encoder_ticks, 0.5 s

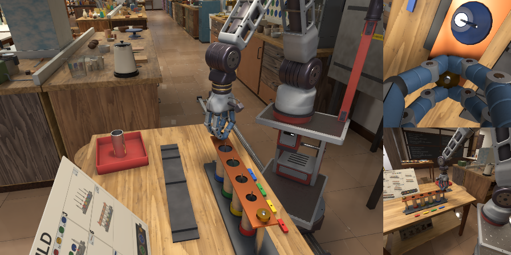R joints 16 19 120 0 42 3, 698 -124 146, -1 0 -100, 94 -33 -1, 0, tips 20 -3 145, 18 5 145, -18 5 145, -18 -4 145. Torso joints 445. Base. Camera 1343 219 572, -71 -51 -48, -57 82 -2
2229,2259,3416,2044,2521,2088,0,20,-3,145,18,5,145,-18,5,145,-18,-4,145,445,0,0,2048

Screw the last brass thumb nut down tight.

2231,2256,3418,2049,2520,2688,0,18,6,141,18,-9,138,-18,-9,138,-18,10,138,445,0,0,2048
